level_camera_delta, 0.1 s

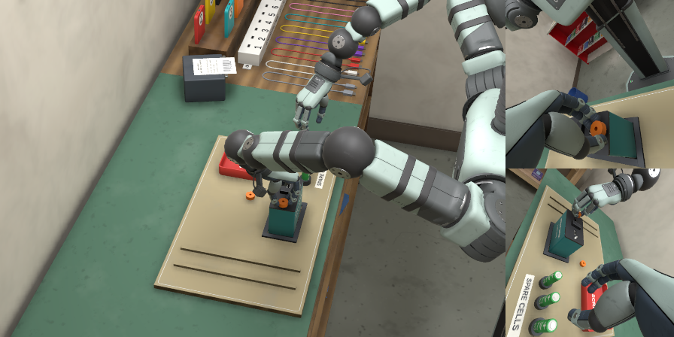R 164 1237 1558, 0 100 0, -75 1 -66, 34, tips 12 16 104, 20 63 105, 5 62 105, -8 34 55. L 92 1270 1328, -1 100 0, -90 -1 -43, 16, tips 11 -25 104, 20 -53 105, 5 -53 105, -9 -35 49. Base. Camera 2236, 1 66 75, 100 -2 0

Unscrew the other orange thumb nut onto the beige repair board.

R500500500500500500501t500500500i500499500m500500500r500500500 L500500500500449500485t503489498i499505499m500504499r500499498 B500500500
